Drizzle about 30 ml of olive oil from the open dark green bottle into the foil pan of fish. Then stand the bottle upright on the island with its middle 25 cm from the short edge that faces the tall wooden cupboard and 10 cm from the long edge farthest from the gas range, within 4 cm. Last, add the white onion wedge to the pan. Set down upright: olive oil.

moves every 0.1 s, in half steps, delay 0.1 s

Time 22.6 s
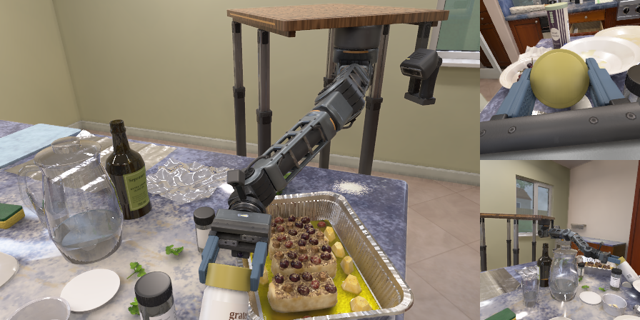C525 R490597345480510402402498520065e559566467

R489492532509500496500
R491492531509500496500
R491490529509502494500e518478498
R489490530509502494500e516482498
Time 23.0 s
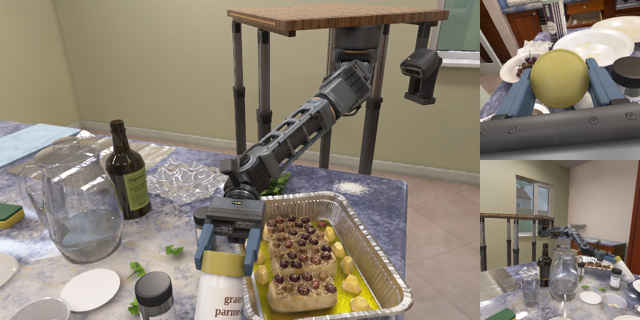C525 R488596351481517403402501520065e562559467

R492490525507502496500
R496492516
R500494506502500500500
hold
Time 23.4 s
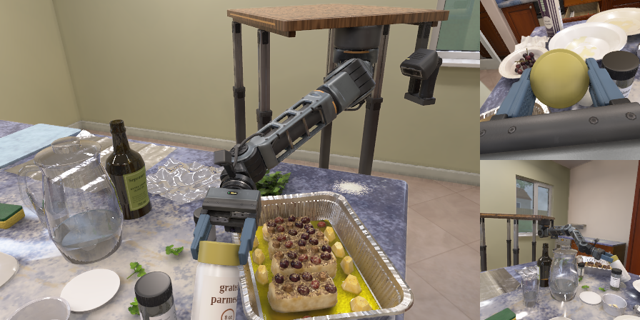C525 R487595355481521404402502520065e564556467

hold
hold
hold
hold
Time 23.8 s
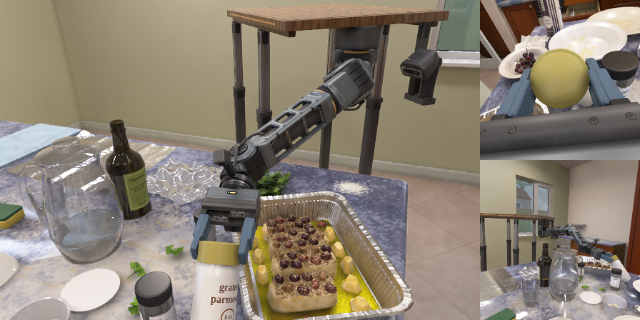C525 R487595355481521404402502520065e563556467

R503490503500498506500
R505484503497494513500
R509476504494490518500
R510472506494488524500
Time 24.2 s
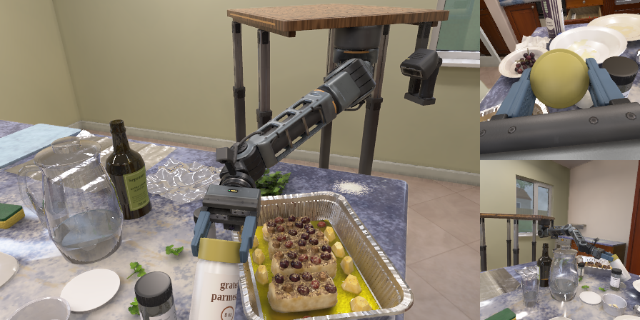C525 R488593355483518403402494516065e564556467

R511476503495486528500
R511484501498486532500
R506492499500488533500
R505500497502488532500
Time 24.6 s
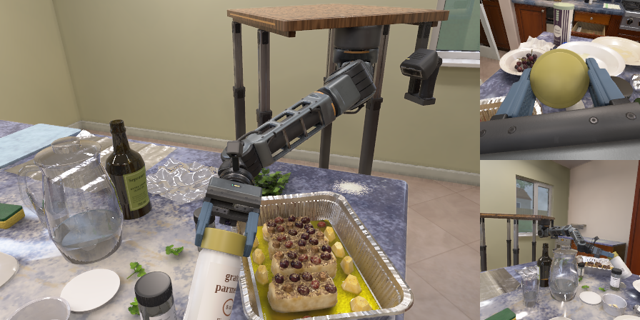C525 R489590355489513401404471507065e564559467

R504506499504488532500
R504506499504488534500
R503504497506490533500
R503506497506490532500e486514503
